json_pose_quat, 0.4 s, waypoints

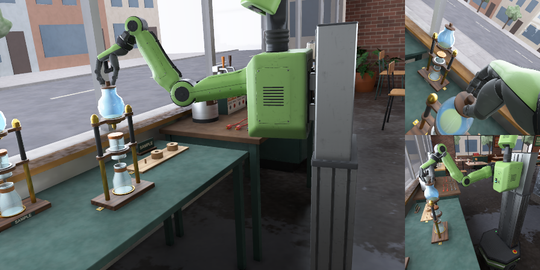R 672 -27 459, 9 12 -99, 99 14 10, 26, tips 15 26 125, 24 67 126, 6 66 125, -10 41 59. Base. Camera -139 1005 595, 38 -88 -28, -92 -38 -7
{"arm": {"position": [0.672, -0.027, 0.459], "rotation": [0.006, -0.653, -0.754, -0.073], "gripper": 0.026, "thumb": [0.015, 0.026, 0.125], "index": [0.024, 0.067, 0.126], "middle": [0.006, 0.066, 0.125], "ring": [-0.010, 0.041, 0.059]}, "base": [0.000, 0.000, 0.000]}

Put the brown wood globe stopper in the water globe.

{"arm": {"position": [0.672, -0.027, 0.465], "rotation": [0.005, -0.656, -0.751, -0.073], "thumb": [0.016, 0.026, 0.124], "index": [0.024, 0.068, 0.126], "middle": [0.006, 0.067, 0.125], "ring": [-0.010, 0.040, 0.065]}}
